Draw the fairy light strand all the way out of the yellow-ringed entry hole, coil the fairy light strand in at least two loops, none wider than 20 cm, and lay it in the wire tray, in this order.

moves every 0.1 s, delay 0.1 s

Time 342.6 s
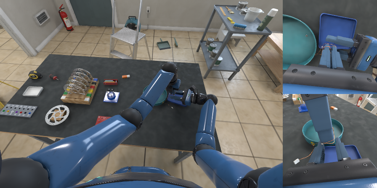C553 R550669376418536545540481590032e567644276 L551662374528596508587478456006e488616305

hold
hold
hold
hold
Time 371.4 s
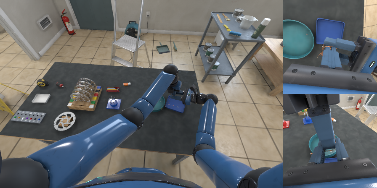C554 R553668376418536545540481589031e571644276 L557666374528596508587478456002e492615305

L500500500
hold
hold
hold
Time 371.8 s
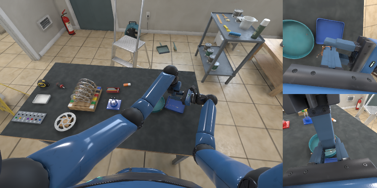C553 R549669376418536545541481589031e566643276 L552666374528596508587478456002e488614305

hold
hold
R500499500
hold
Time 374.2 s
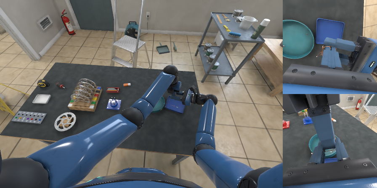C553 R549669376418536545541481589031e566643276 L552666374528596508587478456002e488614305

hold
hold
hold
hold
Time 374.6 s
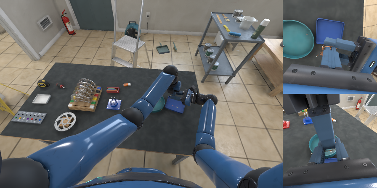C553 R549669376418536545541481589031e566643276 L552666374528596508587478456002e488614305

hold
hold
hold
hold
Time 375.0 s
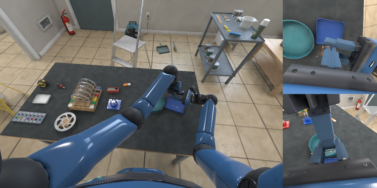C553 R549669376418536545541481589031e566643276 L552666374528596508587478456002e488614305

hold
R500499500500500500511
hold
hold
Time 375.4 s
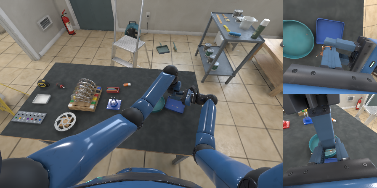C553 R549669376418536545541481589031e566643276 L552666374528596508587478456002e488614305

hold
hold
hold
hold
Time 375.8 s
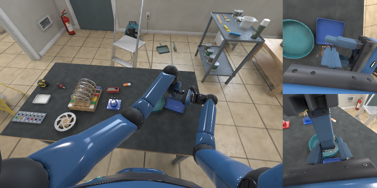C553 R549668376418536545541481589042e566643276 L552666374528596508587478455002e488614305

hold
hold
hold
hold
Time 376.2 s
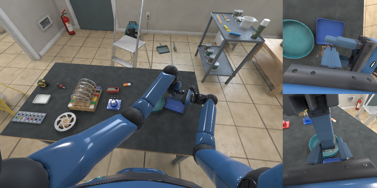C553 R549668376418536545541481589042e566643276 L552666374528596508587478455002e488614305

R507497495
R517493490
R523490488
R523489487
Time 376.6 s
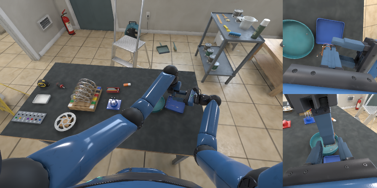C553 R554666373418536545541481589042e567643275 L552666374528596508587478455002e488614305

R523492486
R523496486499500500500
R521506486496501498500
R517516486491502497500
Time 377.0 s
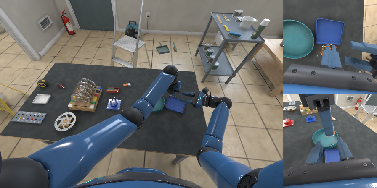C553 R564664367419537545541482589042e570644273 L552666374528596508587478455002e488614305

R513522487489503497500
R511525488489504497500
R509527488490504496500
R509526489490503496500
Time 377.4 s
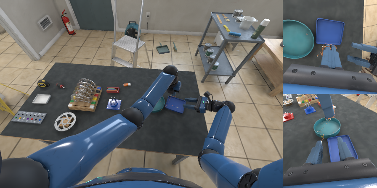C553 R570674362423548542545494589042e571644271 L552666374528596508587478455002e488614305

R507518492493502498500
R503507497497501499500
hold
hold
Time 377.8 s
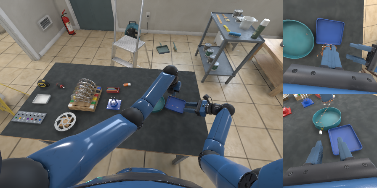C553 R573681359425553540547500588042e571644270 L552666374528596508587478455002e488614305

hold
hold
hold
R500499500
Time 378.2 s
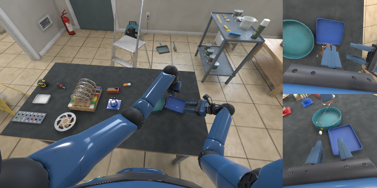C553 R572681359426553540547500588042e571644270 L552666374528596508587478455002e488614305

hold
hold
hold
hold
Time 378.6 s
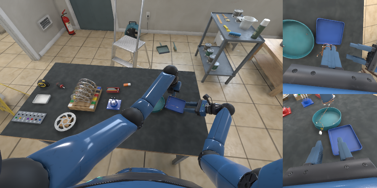C553 R572680359426553540547500588042e571644270 L552666374528596508587478455002e488614305

hold
hold
hold
hold
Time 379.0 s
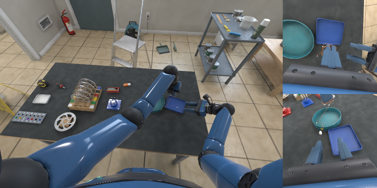C553 R572680359426553540547500588042e571644270 L552666374528596508587478455002e488614305

hold
hold
hold
hold
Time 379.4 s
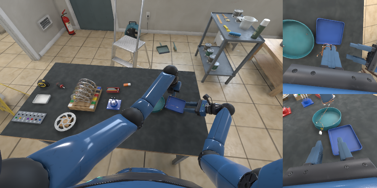C553 R572680359426553540547500588042e571644270 L552666374528596508587478455002e488614305

hold
hold
hold
hold
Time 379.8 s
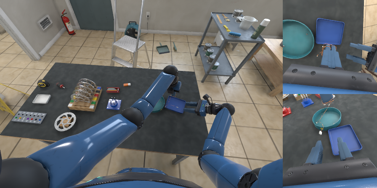C553 R572680359426553540547500588042e571644270 L552666374528596508587478455002e488614305

hold
hold
hold
hold
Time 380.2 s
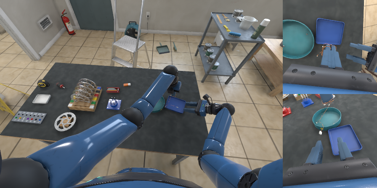C553 R572680359426553540547500588042e571644270 L552666374528596508587478455002e488614305

hold
hold
hold
hold
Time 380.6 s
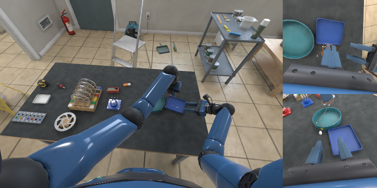C553 R572680359426553540547500588042e571644270 L552666374528596508587478455002e488614305

hold
hold
hold
hold
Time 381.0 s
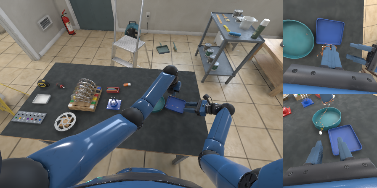C553 R572680359426553540547500588042e571644270 L552666374528596508587478455002e488614305

hold
hold
hold
hold
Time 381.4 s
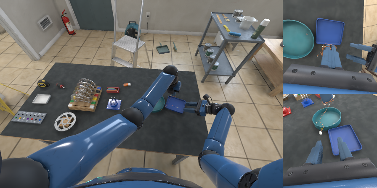C553 R572680359426553540547500588042e571644270 L552666374528596508587478455002e488614305

hold
hold
hold
hold
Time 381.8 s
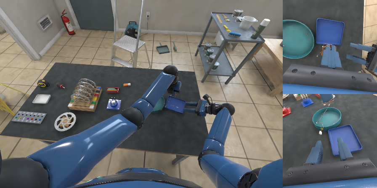C553 R572680359426553540547500588042e571644270 L552666374528596508587478455002e488614305

hold
hold
hold
hold
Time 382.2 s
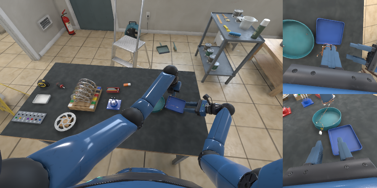C553 R572680359426553540547500588042e571644270 L552666374528596508587478455002e488614305

hold
hold
hold
hold
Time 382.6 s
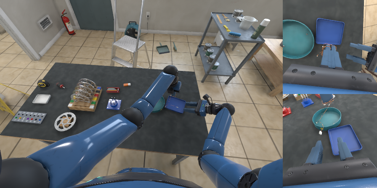C553 R572680359426553540547500588042e571644270 L552666374528596508587478455002e488614305

hold
hold
hold
hold
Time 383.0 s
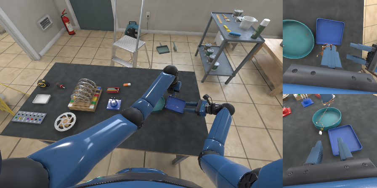C553 R572680359426553540547500588042e571644270 L552666374528596508587478455002e488614305

hold
hold
hold
hold
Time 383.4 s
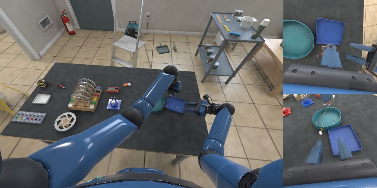C553 R572680359426553540547500588042e571644270 L552666374528596508587478455002e488614305

hold
hold
hold
hold
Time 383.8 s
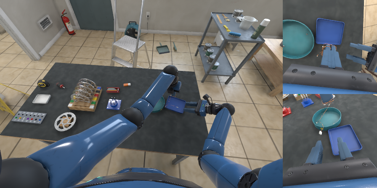C553 R572680359426553540547500588042e571644270 L552666374528596508587478455002e488614305

hold
hold
hold
hold
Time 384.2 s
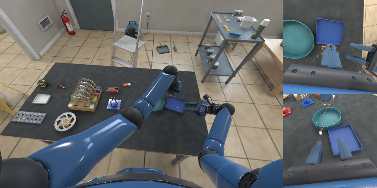C553 R572680359426553540547500588042e571644270 L552666374528596508587478455002e488614305

hold
hold
hold
hold
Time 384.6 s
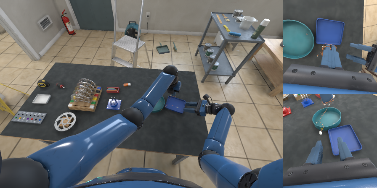C553 R572680359426553540547500588042e571644270 L552666374528596508587478455002e488614305

hold
hold
hold
hold
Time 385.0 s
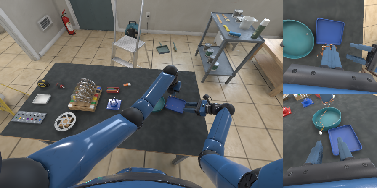C553 R572680359426553540547500588042e571644270 L552666374528596508587478455002e488614305

hold
hold
hold
hold
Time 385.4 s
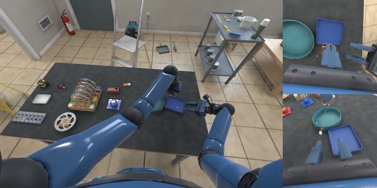C553 R572680359426553540547500588042e571644270 L552666374528596508587478455002e488614305

hold
hold
hold
hold
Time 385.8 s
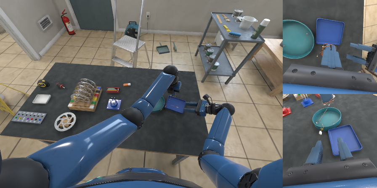C553 R572680359426553540547500588042e571644270 L552666374528596508587478455002e488614305

hold
hold
hold
hold
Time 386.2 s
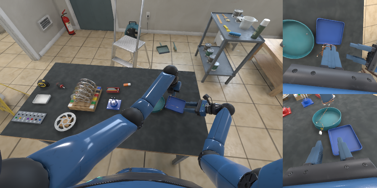C553 R572680359426553540547500588042e571644270 L552666374528596508587478455002e488614305

hold
R496499499497504504484
R492498498494508508500
R490498497492510509500
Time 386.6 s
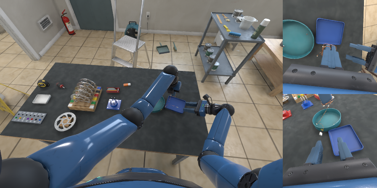C553 R571680359425552542551505586042e570645269 L552666374528596508587478455002e488614305

R490498498492510509500
R491498498493510509500
R491498497493509509500
R491498498492509509500
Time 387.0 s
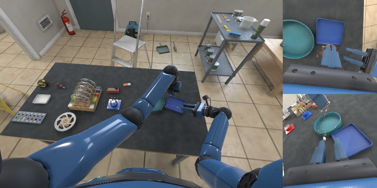C553 R567679358425546547561522576026e567647265 L552666374528596508587478455002e488614305

R490499499492510510500
R489500500493510509500
R489501501493508508500
R490502503496505505500
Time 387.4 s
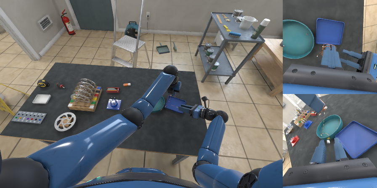C553 R563679358426542553567539563026e563648260 L552666374528596508587478455002e488614305

R491503505
R492504505
R493504505
R496502503
